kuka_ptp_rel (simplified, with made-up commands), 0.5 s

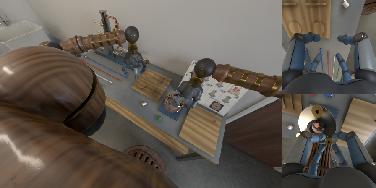R joints 22 91 -97 115 88 -83 -150, 536 39 1025, -1 0 -100, -47 -88 1, 40, tips 0 -30 179, 30 0 179, 0 30 179, -30 -1 179. L joints 82 84 -89 121 85 -94 89, 533 448 1047, 0 0 -100, -64 -76 0, 84, tips 0 52 179, 52 0 179, 0 -52 179, -52 0 179. Torso joints 378. Camera 93 47 1611, 45 35 -82, 61 -79 0

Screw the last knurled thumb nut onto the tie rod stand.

R: PTP_REL {A1 0.05, A2 0.09, A3 -0.06, A4 0.13, A5 -0.24, A6 0.12, A7 -18.34}
R: GRIP(40.3)
L: GRIP(84.3)
